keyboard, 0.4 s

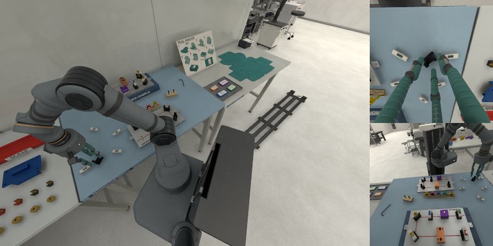R -465 609 220, -1 100 -1, -18 -1 -98, 44. Base. Camera 664, 0 81 58, 100 0 0

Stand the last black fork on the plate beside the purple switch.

> f34
